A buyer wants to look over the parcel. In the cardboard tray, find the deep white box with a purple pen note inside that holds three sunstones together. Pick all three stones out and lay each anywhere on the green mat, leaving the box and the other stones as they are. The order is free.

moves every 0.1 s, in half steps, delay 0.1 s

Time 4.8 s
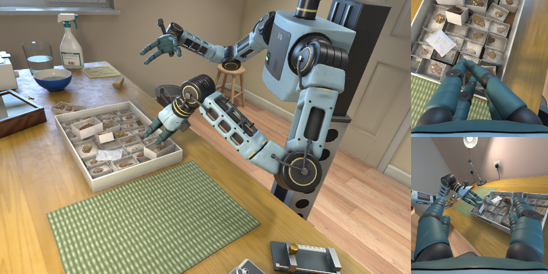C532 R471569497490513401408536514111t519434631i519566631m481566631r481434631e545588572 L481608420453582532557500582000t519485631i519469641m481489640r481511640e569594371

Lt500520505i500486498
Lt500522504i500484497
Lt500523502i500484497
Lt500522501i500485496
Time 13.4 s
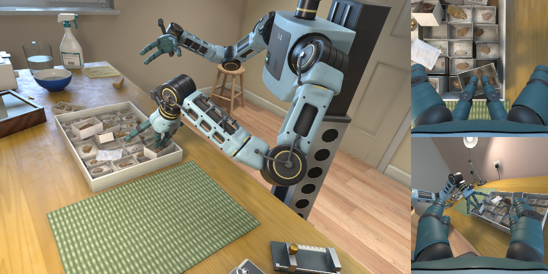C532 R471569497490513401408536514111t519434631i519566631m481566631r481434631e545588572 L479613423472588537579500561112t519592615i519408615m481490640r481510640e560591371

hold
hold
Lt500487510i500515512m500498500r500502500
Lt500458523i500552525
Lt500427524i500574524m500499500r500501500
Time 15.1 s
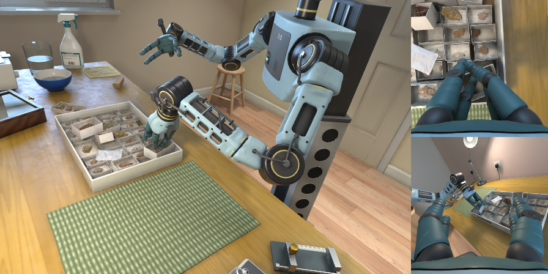C532 R471569497490513401408536514111t519434631i519566631m481566631r481434631e545588572 L479615424474588539583500555000t519481628i519470641m481490640r481511640e559591372

L500508502500498502500t500486487i500513499
L502504500500486502500t500486487i500509500
L502500502500474500500t500487487i500512499r500501500
L502500502500464500500i500514499
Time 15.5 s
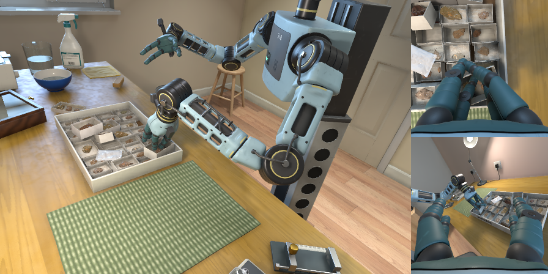C532 R471569497490513401408536514111t519434631i519566631m481566631r481434631e545588572 L478616424473588538582500557000t519481626i519469641m481490640r481511640e559592372

L502500502500460500500i500515499
L500500502500464500500t500488489i500508500
L502498502500470500500t500488489m500499500
L502494500t500489489
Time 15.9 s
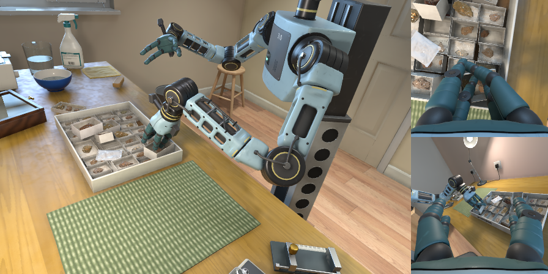C532 R471569497490513401408536514111t519434631i519566631m481566631r481434631e545588572 L478616424467588533570500571000t519481626i519470641m481490640r481511640e561593374

L502490500i500507500m500498500
Lt500490491i500507500m500499500
Li500507500m500501500
Lt500491492m500501500
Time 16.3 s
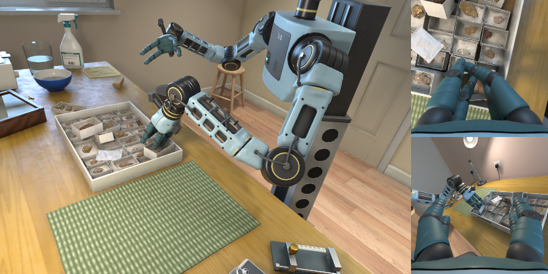C532 R471569497490513401408536514111t519434631i519566631m481566631r481434631e545588572 L478615425464588530564500577000t519480624i519467641m481489640r481511640e561594374

hold
Li500509500
Li500508500
Lt500492493
L502500500500508500500i500508499
L502500500500516500500i500509499
Li500509499
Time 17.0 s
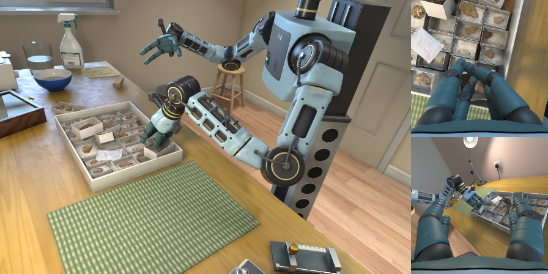C532 R471569497490513401408536514111t519434631i519566631m481566631r481434631e545588572 L478615425465588530565500576000t519480624i519467641m481489640r481511640e561594374

L502500500500510500500t500492494i500510499
Li500511499
Li500512498
Li500509499
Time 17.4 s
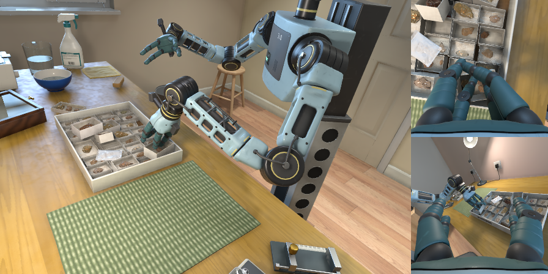C532 R471569497490513401408536514111t519434631i519566631m481566631r481434631e545588572 L478615425467588533570500572000t519479623i519468640m481489640r481511640e560593374

hold
Lt500493495i500513499m500499500r500501500
Lt500492495i500515500
Lt500491495i500516500
Lt500490494i500516500m500499500r500501500
Lt500489493i500518499m500499500r500501500
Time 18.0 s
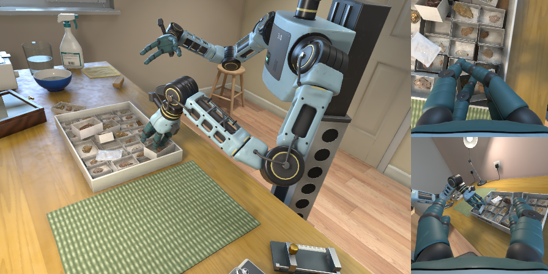C532 R471569497490513401408536514111t519434631i519566631m481566631r481434631e545588572 L478615425467588533570500571000t519478624i519468640m481489640r481512640e560593374

Lm500499500
Lt500489493m500499500r500501500
Lt500489492i500520499m500499500r500501500
Lm500499500r500501500
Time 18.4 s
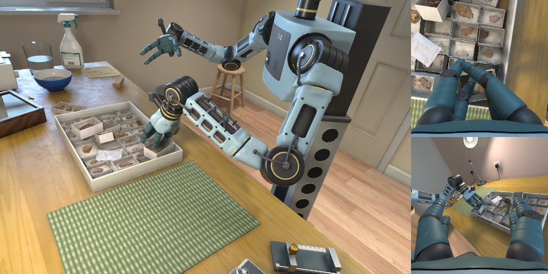C532 R471569497490513401408536514111t519434631i519566631m481566631r481434631e545588572 L478615425467588533570500571000t519477625i519467641m481488640r481512640e560593374

Lt500489492i500521499m500499500r500501500
Li500522499m500499500
Lm500499500r500501500
Lt500488491i500523499m500499500r500501500
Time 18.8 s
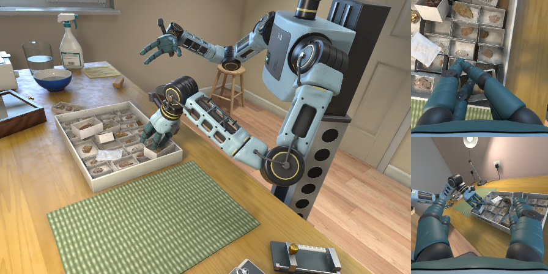C532 R471569497490513401408536514111t519434631i519566631m481566631r481434631e545588572 L478615425467588533570500571000t519476626i519465641m481487640r481513640e560593374

Lm500499500r500501500
Lm500499500r500501500
Lm500499500r500501500
L502504498m500498500r500501500
L502508498r500501500
L502512498m500498500r500501500
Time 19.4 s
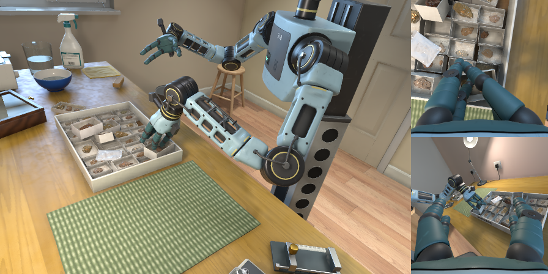C532 R471569497490513401408536514111t519434631i519566631m481566631r481434631e545588572 L478615425467588533570500571000t519476626i519464641m481485640r481515640e560593374

L502514500m500497500r500501500
Lm500497500r500501500
Lm500497500r500501500
Lm500497500r500501500
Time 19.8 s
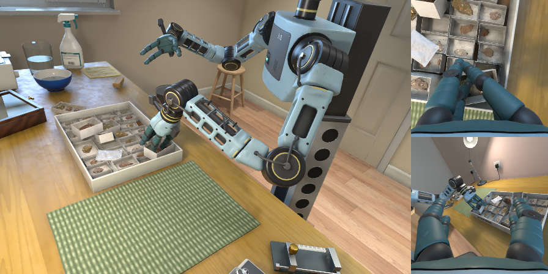C532 R471569497490513401408536514111t519434631i519566631m481566631r481434631e545588572 L478617425467588533570500571000t519476626i519464641m481482640r481516640e561594374

Lm500497500r500501500
Lm500497500
Lm500497500
Li500517500m500509500r500494499
Lt500489491i500517499r500493499
Lt500489492i500517499r500493499
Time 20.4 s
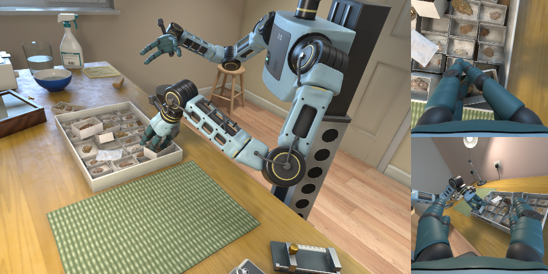C532 R471569497490513401408536514111t519434631i519566631m481566631r481434631e545588572 L478618425467588533570500571000t519476626i519464641m481479640r481516640e561594374

Lt500490493m500506500r500496500
Lt500491493i500518498m500507499r500499500
Lt500492494m500506499r500496500
Li500518498m500506499
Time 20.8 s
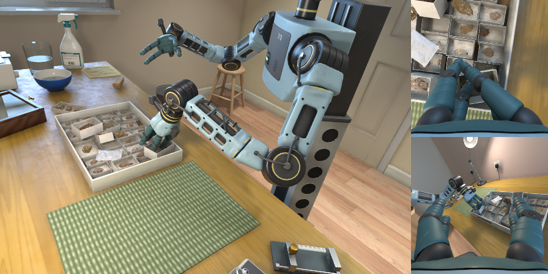C532 R471569497490513401408536514111t519434631i519566631m481566631r481434631e545588572 L478617425467588533570500571000t519474625i519463640m481484641r481513640e561594374

Lt500494495i500519497m500507499r500494499
Li500517498m500509498r500493499
Li500520498m500508499
Lt500494494i500517499m500506499r500493498
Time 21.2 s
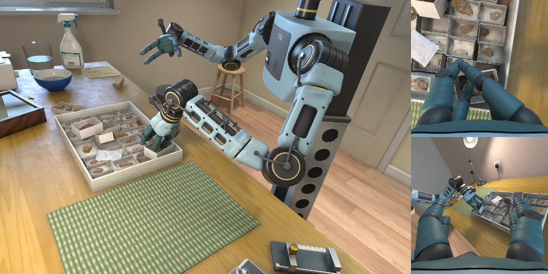C532 R471569497490513401408536514111t519434631i519566631m481566631r481434631e545588572 L478617425467588533570500571000t519474625i519465639m481486640r481514640e561594374

L502494500t500494493m500507499
L502486500t500493492i500516500r500492498
L502480500t500495493
L502474498i500515500m500507498
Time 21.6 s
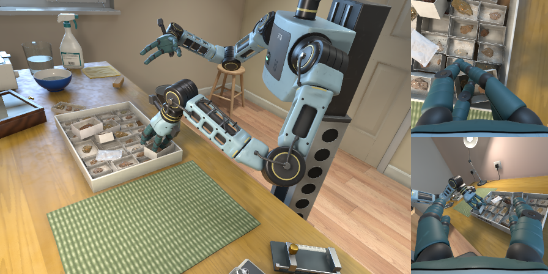C532 R471569497490513401408536514111t519434631i519566631m481566631r481434631e545588572 L478617425467589533570500571000t519475624i519465639m481487640r481514640e561594374

L504466498m500508498e489488493
L504460496i500518498m500507498
L504456496t500493494i500512499m500510497r500491498
L504460498t500494494i500515498m500511497
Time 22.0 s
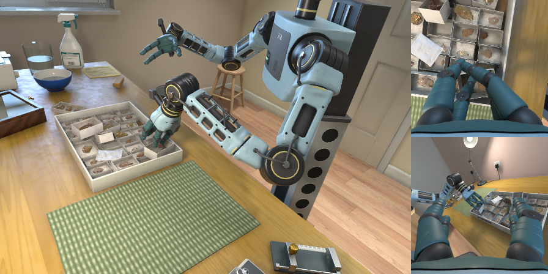C532 R471569497490513401408536514111t519434631i519566631m481566631r481434631e545588572 L479612424467588533570500571000t519477624i519467640m481487640r481514640e560592373

L504472500t500494494i500513498r500490498
Lt500494495
Lt500494495m500511497r500489498
Lt500494494i500512499r500487497
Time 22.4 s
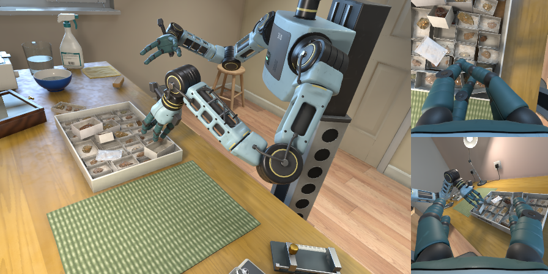C532 R471569497490513401408536514111t519434631i519566631m481566631r481434631e545588572 L479607424467588533570500571000t519478624i519469639m481487640r481514640e558591372

Li500512500r500486497
Lm500512497r500487497
Lm500512497r500487497
L502498496
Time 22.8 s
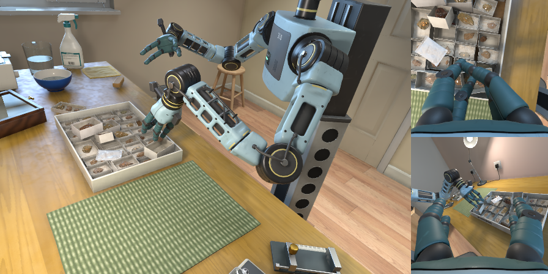C532 R471569497490513401408536514111t519434631i519566631m481566631r481434631e545588572 L479607424467588533570500571000t519478623i519469639m481487640r481513640e558591372

L504496484500496502500m500513497
L505492470500490502500i500512499r500487497
L508488449500482500500t500493495m500514497
L508484428500476500500r500486496
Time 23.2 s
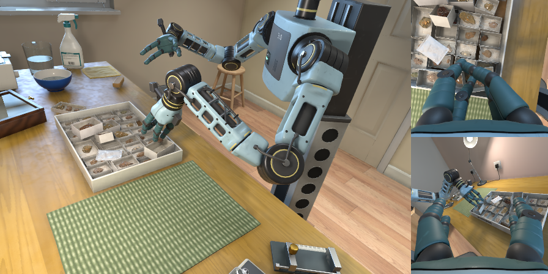C532 R471569497490513401408536514111t519434631i519566631m481566631r481434631e545588572 L479607423466588532569500573000t519478624i519469640m481487640r481513640e559591372

L511488407500472500500m500516496
L512492397500468500500t500493494
L514502399500464500500r500484495
L513510405500458500500m500516496
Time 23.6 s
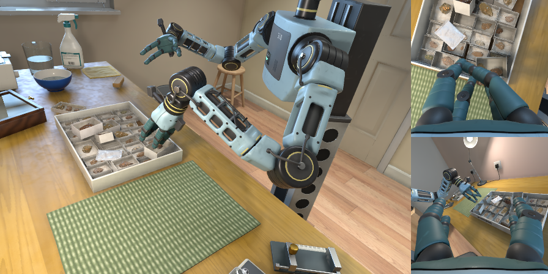C532 R471569497490513401408536514111t519434631i519566631m481566631r481434631e545588572 L480605410462588528558500582000t519478624i519469639m481487640r481513640e565589367

L511518401498456500500m500517496r500483495
L512522393498454500500
L513526383498454500500m500519495r500483495
L516528381498454500500m500519494r500483495
